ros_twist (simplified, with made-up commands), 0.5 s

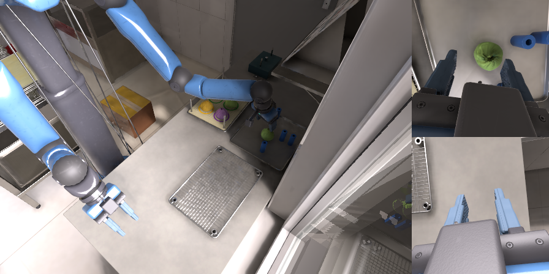R 501 -248 145, 57 1 -82, 0 -100 -1, 42. L 645 382 85, 11 32 -94, 94 -35 -1, 68. Base. Camera 821 -302 848, -35 50 -79, 82 57 -1

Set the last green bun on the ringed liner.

right_twist: {linear: {x: 0.000, y: 0.000, z: 0.000}, angular: {x: 0.00, y: 0.00, z: 0.00}}
right_gripper: {position: 0.042}
left_twist: {linear: {x: 0.035, y: -0.003, z: 0.000}, angular: {x: 0.00, y: 0.00, z: 0.00}}
left_gripper: {position: 0.068}
cmd_vel: {linear: {x: 0.000, y: 0.000}, angular: {z: 0.000}}
